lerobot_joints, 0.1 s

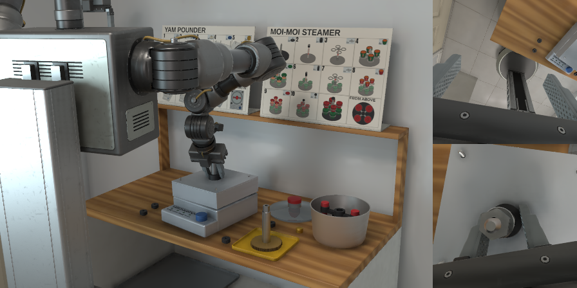R joints 89 17 -124 113 -60 -44 1, 518 -150 148, 50 0 -87, 4 -100 2, 39. L joints 143 17 -139 72 -84 55 126, 559 297 590, 0 0 -100, 0 -100 0, 110. Torso joints 927. Camera -965 -808 703, 88 39 -27, 39 -92 -3
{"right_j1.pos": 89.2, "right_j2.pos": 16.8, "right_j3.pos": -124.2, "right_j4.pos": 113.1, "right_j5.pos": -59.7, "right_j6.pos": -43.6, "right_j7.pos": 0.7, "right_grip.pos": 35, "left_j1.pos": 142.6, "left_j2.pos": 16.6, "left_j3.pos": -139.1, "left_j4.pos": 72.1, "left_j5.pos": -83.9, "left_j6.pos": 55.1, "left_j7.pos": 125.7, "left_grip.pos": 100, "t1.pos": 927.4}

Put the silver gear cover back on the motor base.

{"right_j1.pos": 89.1, "right_j2.pos": 17.7, "right_j3.pos": -123.9, "right_j4.pos": 113.7, "right_j5.pos": -58.4, "right_j6.pos": -43.9, "right_j7.pos": -0.2, "right_grip.pos": 0, "left_j1.pos": 142.6, "left_j2.pos": 16.6, "left_j3.pos": -139.1, "left_j4.pos": 72.0, "left_j5.pos": -83.9, "left_j6.pos": 55.1, "left_j7.pos": 125.6, "left_grip.pos": 100, "t1.pos": 927.3}
